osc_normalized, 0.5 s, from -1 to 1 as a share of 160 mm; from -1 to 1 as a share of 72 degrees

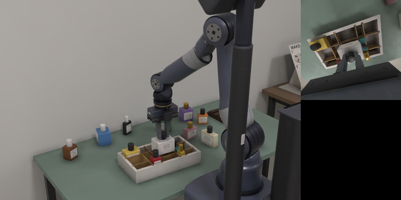R 393 92 132, 0 0 -100, -8 -100 0, 23. Base. Camera -799 908 899, 77 -49 -39, -55 -84 -2

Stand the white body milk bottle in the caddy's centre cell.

[0.002, 0.004, -0.043, -0.001, 0.000, 0.007, 1.00, 0.000, 0.000, 0.000]
